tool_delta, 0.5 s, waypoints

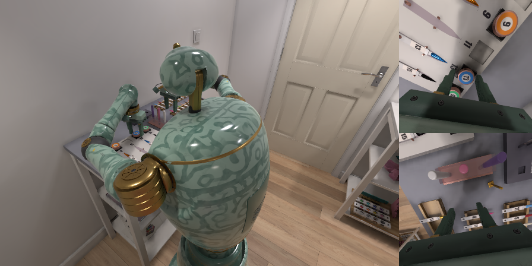R -142 544 975, 0 100 -1, -82 0 58, 50. L -295 585 792, 0 100 0, -96 0 27, 47. Base. Camera 625, 2 59 81, 100 -3 0

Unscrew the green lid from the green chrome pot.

R500500500500500500500 L450483462500500498503 B500500500
